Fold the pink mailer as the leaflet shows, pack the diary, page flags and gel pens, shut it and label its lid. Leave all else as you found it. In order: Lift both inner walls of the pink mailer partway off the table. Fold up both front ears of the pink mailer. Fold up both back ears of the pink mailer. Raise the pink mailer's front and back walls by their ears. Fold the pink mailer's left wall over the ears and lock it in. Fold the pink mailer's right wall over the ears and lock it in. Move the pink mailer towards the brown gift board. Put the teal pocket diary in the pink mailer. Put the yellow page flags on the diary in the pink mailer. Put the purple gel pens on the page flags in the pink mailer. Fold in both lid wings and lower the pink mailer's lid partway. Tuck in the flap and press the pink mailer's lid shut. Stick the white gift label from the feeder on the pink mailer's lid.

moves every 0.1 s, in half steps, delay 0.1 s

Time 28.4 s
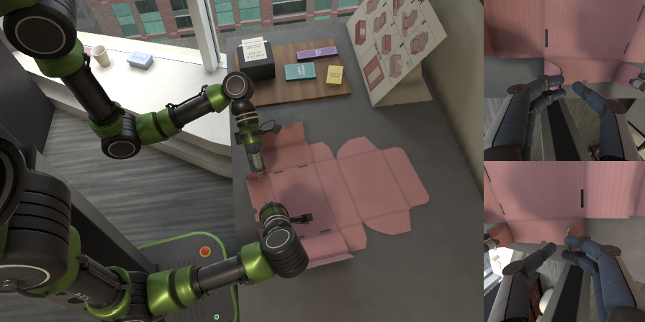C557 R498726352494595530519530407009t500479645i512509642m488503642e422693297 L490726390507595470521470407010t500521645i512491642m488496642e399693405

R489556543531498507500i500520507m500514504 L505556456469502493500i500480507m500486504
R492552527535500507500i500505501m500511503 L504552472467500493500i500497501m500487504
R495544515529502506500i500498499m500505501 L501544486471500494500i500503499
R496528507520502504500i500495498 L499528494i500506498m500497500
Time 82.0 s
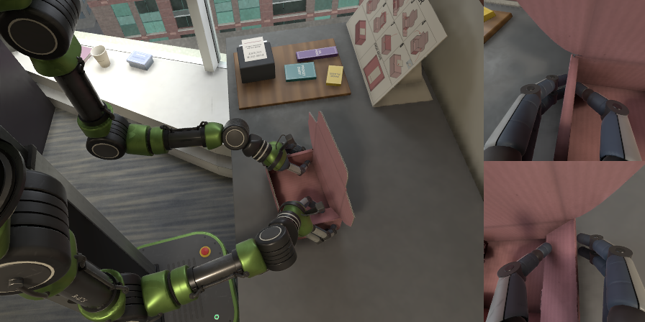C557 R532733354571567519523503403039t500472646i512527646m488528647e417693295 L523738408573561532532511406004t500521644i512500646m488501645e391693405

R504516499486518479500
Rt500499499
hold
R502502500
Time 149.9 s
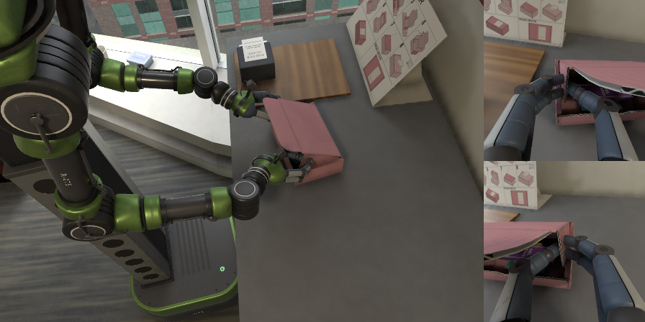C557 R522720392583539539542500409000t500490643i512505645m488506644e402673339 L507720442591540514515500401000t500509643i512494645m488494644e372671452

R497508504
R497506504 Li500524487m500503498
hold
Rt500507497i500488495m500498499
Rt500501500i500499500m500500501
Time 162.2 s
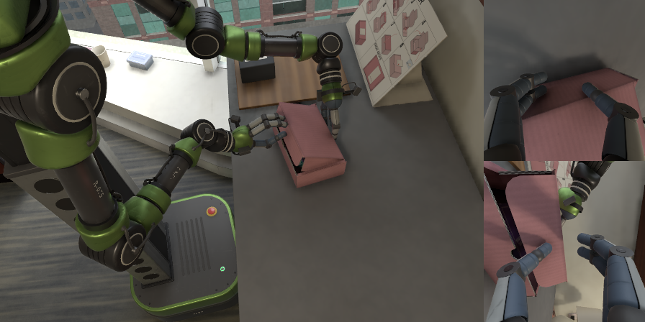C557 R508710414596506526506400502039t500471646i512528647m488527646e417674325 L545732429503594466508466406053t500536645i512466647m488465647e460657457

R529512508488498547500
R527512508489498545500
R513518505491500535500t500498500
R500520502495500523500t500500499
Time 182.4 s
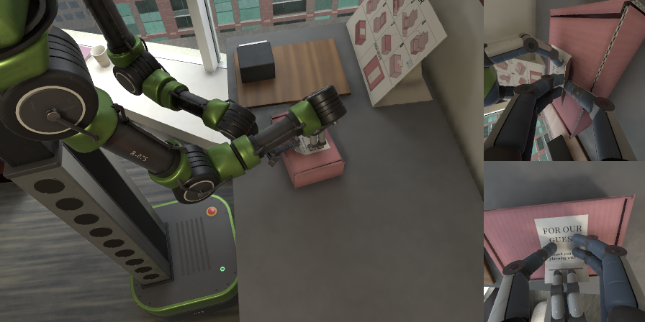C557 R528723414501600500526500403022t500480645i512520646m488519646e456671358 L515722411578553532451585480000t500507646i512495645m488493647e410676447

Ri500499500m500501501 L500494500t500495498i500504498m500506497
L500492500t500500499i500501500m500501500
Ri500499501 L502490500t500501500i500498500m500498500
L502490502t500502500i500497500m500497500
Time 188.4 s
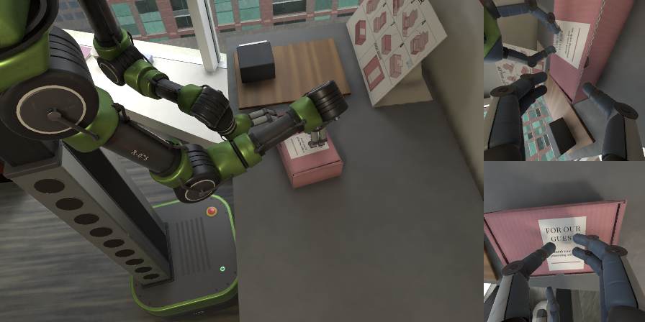C557 R526720414500600500526500403024t500479646i512520647m488519646e453672357 L498714423578553532451585480054t500537645i512466647m488466647e392676460

R436502483 L468468583
R448510485500502500500 L474474566
R463518490 L480480549
R481524494 L488488528
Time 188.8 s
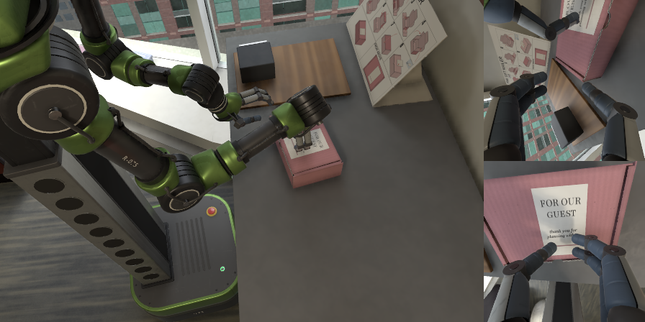C557 R517721411500600500525500403022t500480646i512519647m488519646e445675354 L493709436578553532451585480053t500536645i512466647m488465647e382674463

R492526498
R498520500
hold
hold
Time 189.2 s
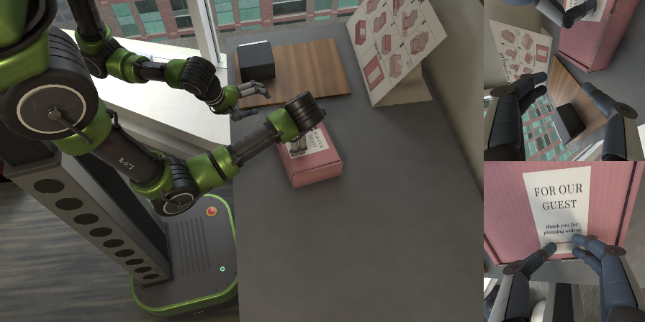C557 R516724411501600500525500403022t500480645i512519646m488519646e444675353 L492708439578553532451585480053t500536645i512466647m488465647e381673463

hold
hold
R498494498t500495500i500504500m500505500
R499476496500500502500t500484500i500514500m500513500
R502452488504500503500t500479500i500520500m500515501
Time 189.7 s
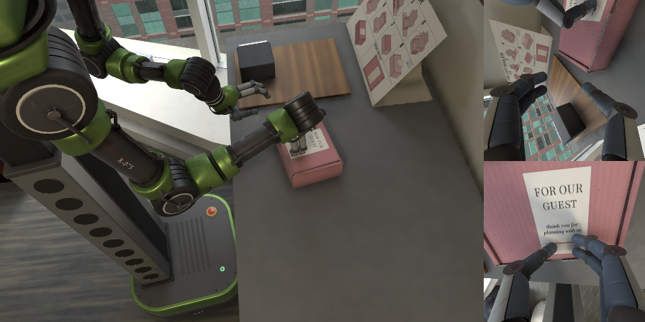C557 R515724411501600500525500403026t500478645i512521646m488521646e444675353 L492708439578553533451585480053t500536645i512466647m488465647e381673464

R510430473508500502500t500487500i500513500m500511500
R520430443516500503500t500496500i500505500
R531440412525500507500t500502500
R539450390531500509500i500499500m500501500
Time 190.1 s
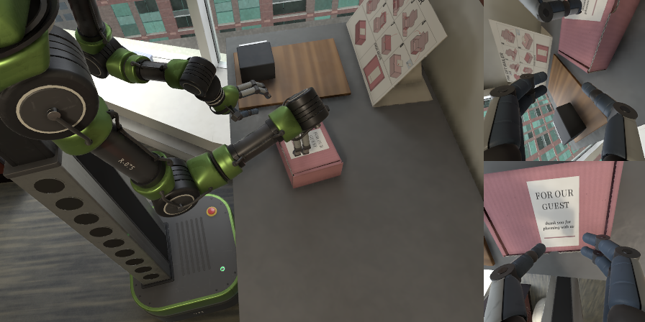C557 R518714406499600505525505403055t500463645i512536647m488534646e445675351 L492708439578553532451585480053t500536645i512466647m488465647e381673464

R543456380533500509500
R543460382533500509500
R539464390529500508500
R531470410523500505500
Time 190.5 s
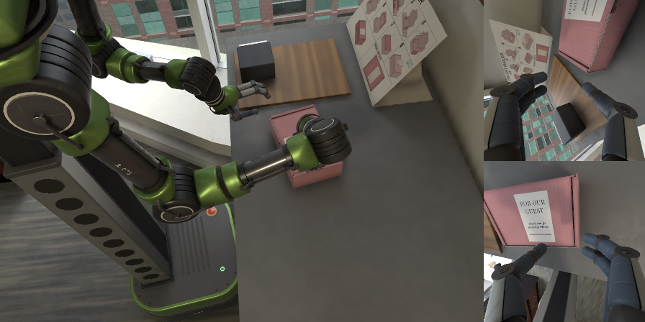C557 R525707388494597524524524406053t500464646i512535647m488534646e449674346 L492708439578553532451585480053t500536645i512466647m488465647e381673464

R524476434518500504500
R514486462
hold
hold
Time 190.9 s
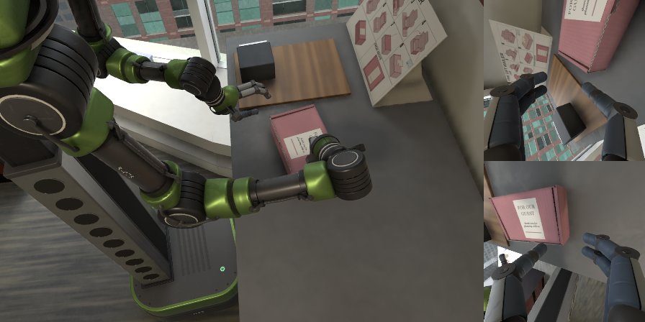C557 R529704378492594533523534409053t500464646i512535647m488534646e453673344 L492708439578553533451585480053t500536645i512466647m488465647e381673464

R498498500
hold
hold
hold
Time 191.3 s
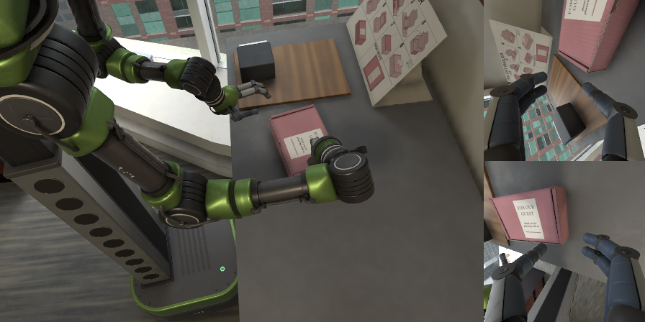C557 R529703377492594533523534409053t500464646i512535647m488534646e453673344 L492708439578553533451585480053t500536645i512466647m488465647e381673464

hold
hold
hold
hold
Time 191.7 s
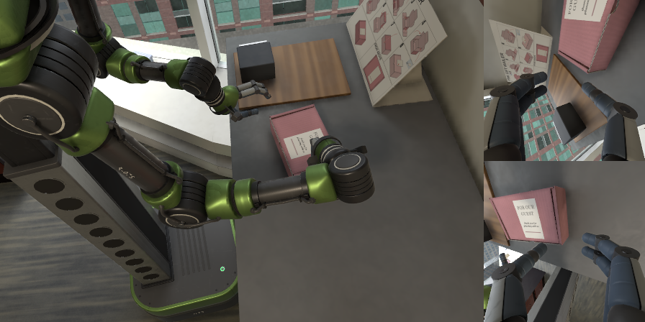C557 R529703377492594533523534409053t500464646i512535647m488534646e453673344 L492708439578553533451585480053t500536645i512466647m488465647e381673464

done
